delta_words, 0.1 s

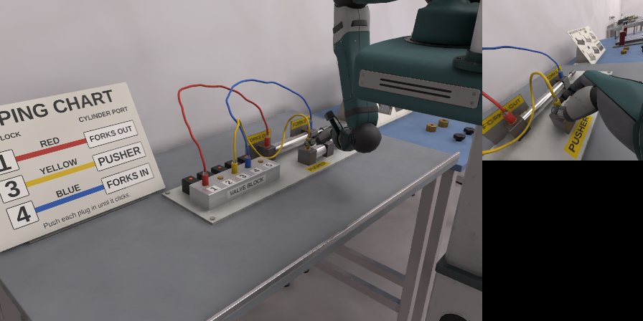R 207 478 1215, -72 52 46, 51 -5 86, 2, tips 18 35 124, 17 59 126, 7 45 62. Base. Camera 1403, 0 41 91, 100 -1 0

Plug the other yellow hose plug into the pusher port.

R left 1 down 7 near 1 tipaway 0 close 2t503536481i508461477m500500500 B500500500
